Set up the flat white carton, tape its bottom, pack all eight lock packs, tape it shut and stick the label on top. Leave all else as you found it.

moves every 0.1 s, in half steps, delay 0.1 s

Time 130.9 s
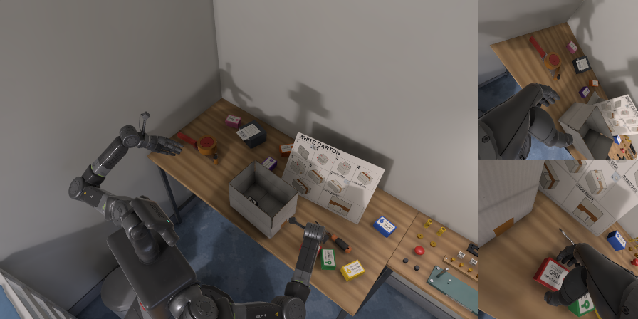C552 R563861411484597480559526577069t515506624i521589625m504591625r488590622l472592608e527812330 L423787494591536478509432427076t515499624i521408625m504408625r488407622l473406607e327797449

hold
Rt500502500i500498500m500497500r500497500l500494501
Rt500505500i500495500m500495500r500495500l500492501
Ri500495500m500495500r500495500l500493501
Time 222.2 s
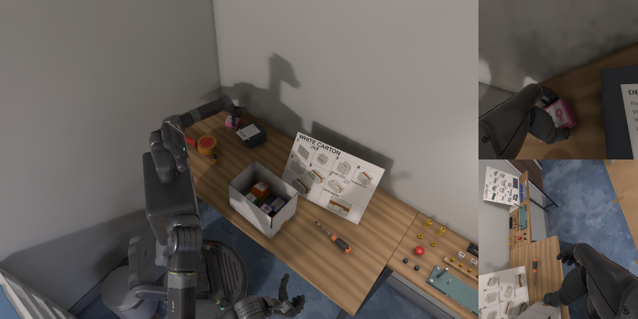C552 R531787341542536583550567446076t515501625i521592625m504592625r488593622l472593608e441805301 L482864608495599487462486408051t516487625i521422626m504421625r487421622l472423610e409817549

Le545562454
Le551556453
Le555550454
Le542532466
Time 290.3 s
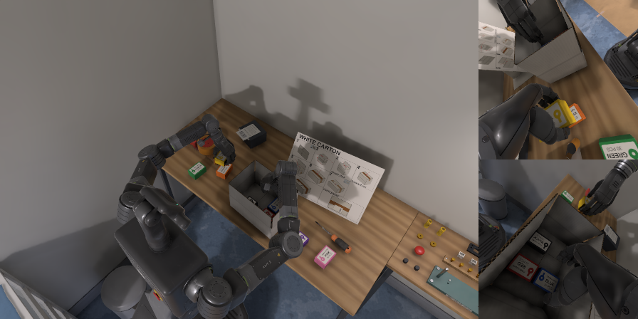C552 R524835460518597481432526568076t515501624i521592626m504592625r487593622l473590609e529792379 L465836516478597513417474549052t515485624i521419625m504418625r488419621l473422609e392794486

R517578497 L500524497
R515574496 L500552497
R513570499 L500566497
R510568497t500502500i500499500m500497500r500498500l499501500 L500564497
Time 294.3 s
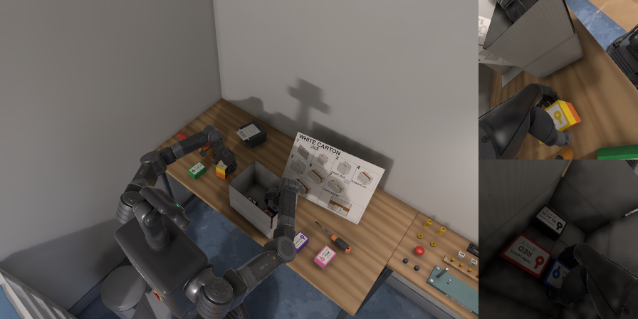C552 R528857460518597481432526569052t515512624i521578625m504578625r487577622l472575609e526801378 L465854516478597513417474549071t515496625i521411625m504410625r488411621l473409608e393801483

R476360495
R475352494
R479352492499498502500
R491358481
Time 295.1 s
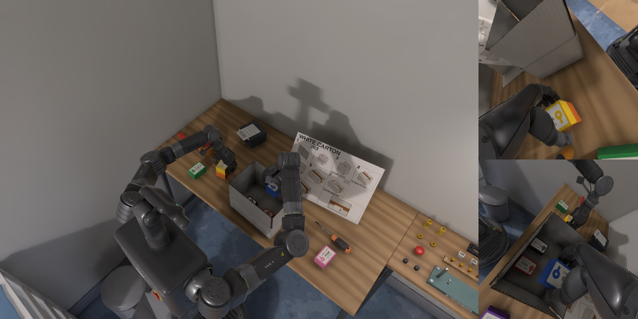C552 R527809451519597482432526568052t515512624i521578625m504578625r487577622l472575609e538781371 L465848516478597513417474549075t515498625i521408625m504408625r488407621l473406607e393797485

R612490357e557506379 L521342474497508505500e533436519
R623500349 L534348463495510504500
R622504351499502502500 L548370446492510504500
R616514359 L570406420491514506500
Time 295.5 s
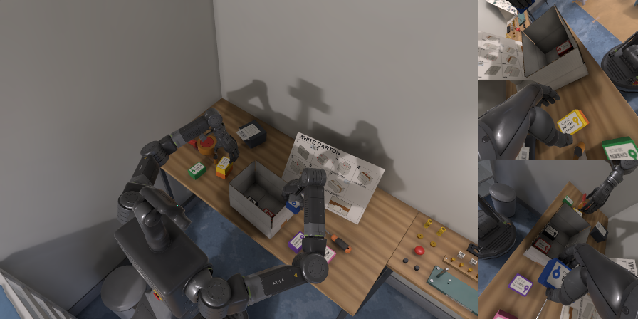C552 R549806425519597482432526569052t515512624i521578625m504578625r487577622l472575609e548783346 L471819511477596512420474554076t515499625i521408625m504408625r488407621l473406607e401786488

R604532372 L588442394491516509500
R585564398 L605478371491516509500
R565594423t502518498i499487498r501497499 L613496362491516509500e609498465
R546626447e492540450 L616508355490516507500e617498453
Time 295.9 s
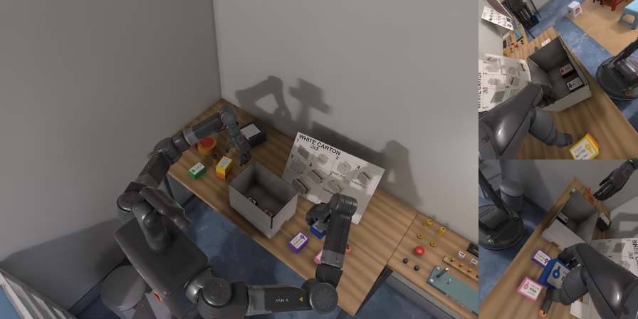C552 R568815402518597482432525569052t515512624i521578625m504578625r487577622l472575609e549787329 L488809490473596509428473564076t515499625i521408625m504408625r488407621l473406607e420784483

R532630462 L609508364491516506500e613494445
R518592478 L572506406493510503500
R504538491
L498498496498500499500
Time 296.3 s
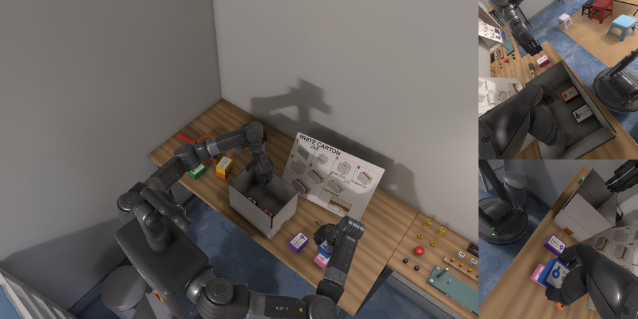C552 R575836395517597482432525569052t516512624i521578625m504578625r488576621l472575609e548793324 L507811467469595507435474571076t515499625i521408625m504407625r488407621l473406607e435783476

hold
hold
hold
hold
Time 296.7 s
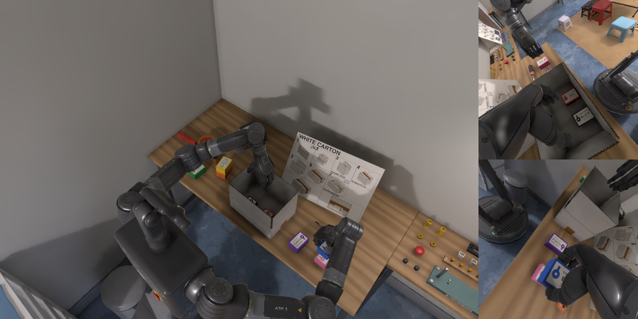C552 R574836396518597481432526569052t516512624i521578625m504578625r488576621l472575609e548793324 L506811468470595506435475571076t515499625i521408625m504407625r488407621l473406607e435783476

L499500502
R497496500
hold
hold
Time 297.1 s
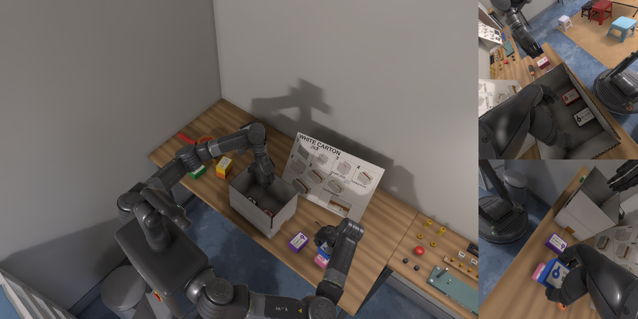C552 R574836395518597482432526569052t516512624i521578625m504578625r488576621l472575609e548793324 L507811468470595506435475571076t515499625i521408625m504407625r488407621l473406607e435783476

hold
hold
Rt500518498r500499500l500499500 L491548499
L487598498500498500500
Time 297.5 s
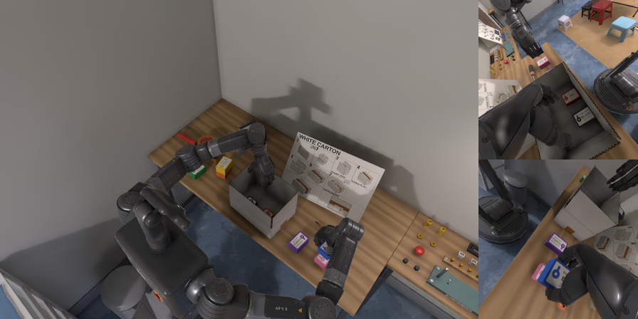C552 R574836395518597482432526569052t516512624i521578625m504578625r488577621l472575609e548793324 L507813468470595506435475571076t515499625i521408625m504407625r488407621l473406607e435784476

L482632497500496500500
L484620498
L481606499
R498500499 L480592498500498500500
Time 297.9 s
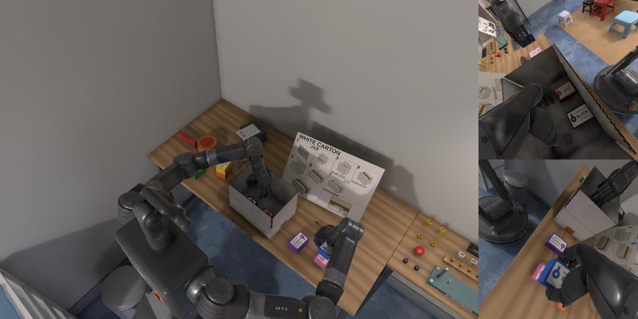C552 R574836396518597482432526569052t516512624i521578625m504578625r488577621l472574609e548793324 L504837467470595506433474570076t515499625i521408625m504407625r488407621l473406607e429797475

R498524499 L481580499
R497552500 L483574500
R496568499 L484570501
R497564500 L487566501t500498500i500503500m500503500r500503500l500502501e489522495
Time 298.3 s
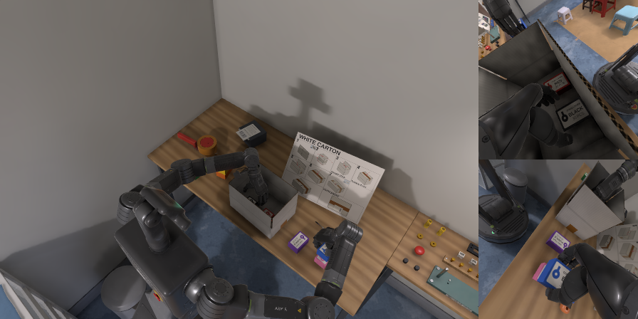C552 R574844396517597482432525569052t516512624i521578625m504578625r488577621l472574609e546796324 L501852467469595505433474569076t515499625i521408625m504407625r488407621l473406607e425804473

R498554499 L491558499i500502500m500501500
R497544500t500514499i500490499m500497499 L494548498t501492501i499505501m500502500r500506500l500506502
R497526500t500505500i500497500m500499500r500499500 L496528499t500497500i500505500m500504500l500504501
Rt500499500i500501500m500501500r500501500l500501500 Lt500497500m500505500r500505500l500505501
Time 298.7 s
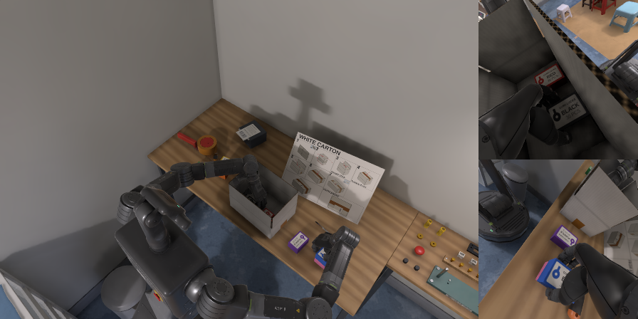C552 R574854396518597481432525569053t516511624i521578626m504578625r488577622l472574609e545800325 L500862467469595505433474570067t515493625i521413626m504410625r488412621l473411609e425808472

Rt500499500i500501500m500501500r500502500l500502500 L497500500i500503500m500505500r500505500l500505500
Rt500499500i500502500m500502500r500503500l500503500 Lt500498500i500505500m500505500r500505500l500505500
Rt500498500i500502500m500503500r500503500l500503500 Lt500497500m500505500r500505500l500504500
Rt500495500i500507500m500506500r500507500l500507500 Li500505500m500505500r500505500l500504500
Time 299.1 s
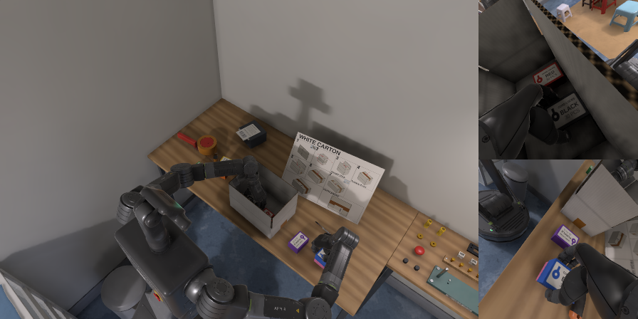C552 R574854396518597482432525569057t516509624i521580626m504580625r488579622l472576609e545800325 L500862467469595505433474570061t515492625i521417626m504416625r488418621l473417609e424808472

Rt499493500i500509500m500508500r500510500l500514499 Lt500497500i500505500m500505500r500505500l500504500
Rt499496500m500507500 Lt500497500i500501500m500505500r500505500l500504500
Rt499499500i500503500 Lt500501500i500499500m500505500r500505500l499504500
Lt500496500i500503500m500501500r499500500
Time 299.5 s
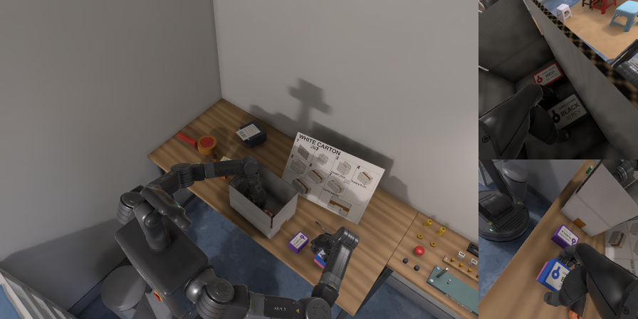C552 R574854396518597482432526569071t515503624i521589626m504589625r488589622l472591608e545800325 L500862467469595505433474570056t515492625i521420626m504421626r488423622l473422609e424808472

Rt500501500l500501500 Lt500488499i500507499m500502499r500501500
Lt500481498i500510499m500503499r500501500
hold
Lt500482498i499511499m500507499r500503500l500503500
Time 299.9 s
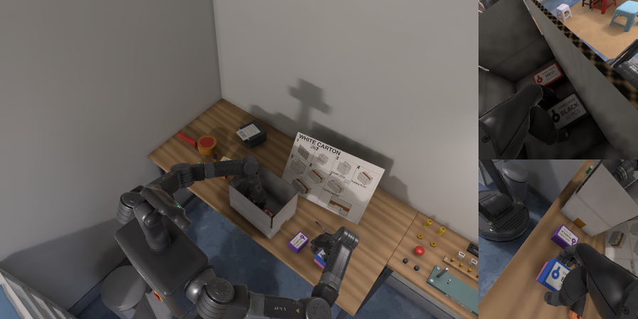C552 R574854396518597482432526569071t515504624i521589626m504589625r488589622l472592608e545800325 L500862467469595505433474570052t515489624i521422625m504421626r487423622l472424609e424808472

Li499512498m500508498
hold
Lr501503499
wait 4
R496496502
L496498502
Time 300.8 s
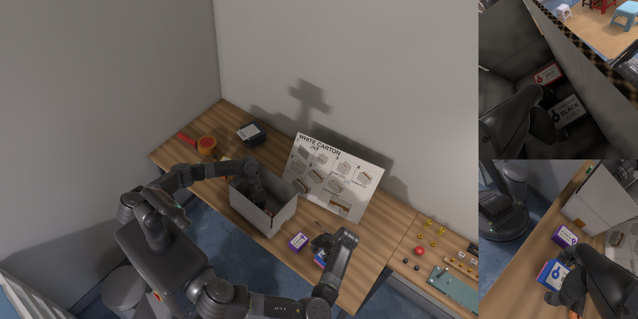C552 R574854396518597482432526569071t515504624i521589626m504589625r488589622l472592608e545800325 L500862467469595505433474570052t515489624i521422625m503422625r488424621l472427609e424808472

hold
hold
hold
L501450498
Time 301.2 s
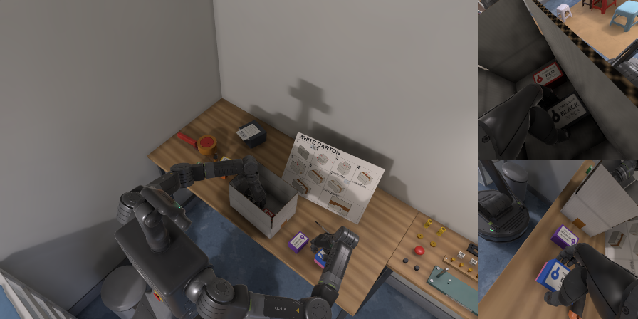C552 R574854396518597482432526569071t515504624i521589626m504589625r488589622l472592608e545800325 L500862467469595505433474570052t515489624i521422625m503422625r488424621l472427609e424808472

L507402500
L517364500
L520360500500502500500
L520352500
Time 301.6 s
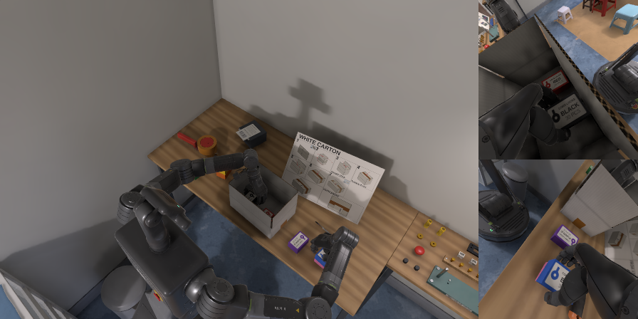C552 R574854396518597482432526569071t515504624i521589626m504589625r488589622l472592608e545800325 L501848468470595506433474569052t515489624i521422625m503422625r488424621l472427609e426802474

L515350503500502500500
L501356513500502500500e521424512
R494488501t500497500i500503499m500503500r500503500l500502499 L481374523500504500500e506430516
R492442504 L447408546e473450527
